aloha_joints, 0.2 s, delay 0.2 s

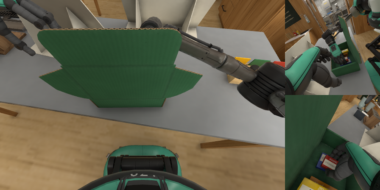R joints 77 25 -69 104 87 -71 -16, 411 82 40, -18 0 -98, -1 100 0, 35, tips 15 20 124, 21 70 126, 4 70 125, -13 70 121, -27 66 109. L joints 79 80 -48 103 141 -86 -51, 430 258 210, -19 -31 -93, -17 94 -28, 67, tips 15 -6 124, 21 -88 125, 4 -87 125, -12 -88 122, -27 -90 109. Torso joints 140. Base. Head 0 47. Camera 189 0 395, 46 0 -89, 0 -100 0
[1.376, 1.397, -0.844, 1.797, 2.455, -1.492, -0.882, 0.70, 0.015, -0.006, 0.124, 0.021, -0.088, 0.125, 0.004, -0.087, 0.125, -0.012, -0.088, 0.122, -0.027, -0.090, 0.109, 1.351, 0.435, -1.201, 1.818, 1.525, -1.238, -0.287, 0.37, 0.015, 0.020, 0.124, 0.021, 0.070, 0.126, 0.004, 0.070, 0.125, -0.013, 0.070, 0.121, -0.027, 0.066, 0.109, 0.140, 0.000, 0.000, 0.000, 0.001, 0.819]

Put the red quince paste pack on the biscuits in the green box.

[1.376, 1.397, -0.844, 1.796, 2.455, -1.493, -0.882, 0.70, 0.015, -0.005, 0.124, 0.021, -0.088, 0.125, 0.004, -0.088, 0.125, -0.012, -0.088, 0.122, -0.027, -0.090, 0.109, 1.351, 0.435, -1.201, 1.817, 1.524, -1.238, -0.287, 0.42, 0.016, 0.017, 0.124, 0.021, 0.073, 0.126, 0.004, 0.073, 0.126, -0.013, 0.073, 0.121, -0.027, 0.069, 0.109, 0.140, 0.000, 0.000, 0.000, 0.003, 0.818]
